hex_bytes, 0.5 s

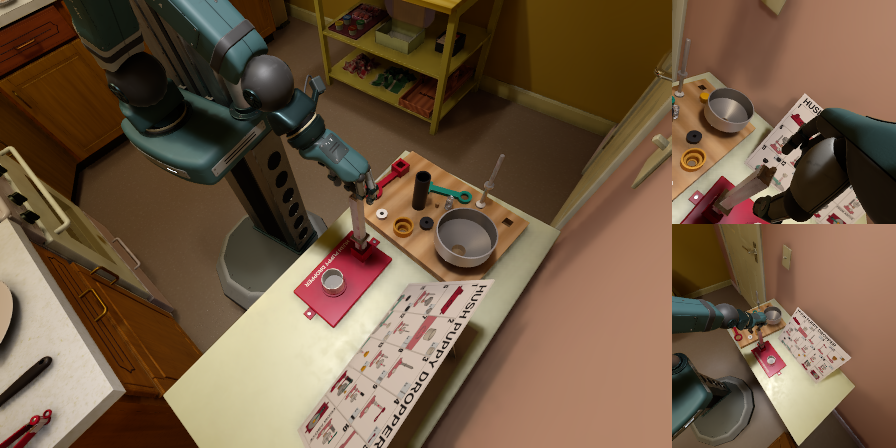R -24 496 376, 5 100 7, 78 0 -63, 40, tips 15 9 124, 15 84 125, 6 43 74. Base. Camera 788, -10 85 52, 99 11 0

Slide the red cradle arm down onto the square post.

8027FE720800800800950800800800800800800800800800800800800
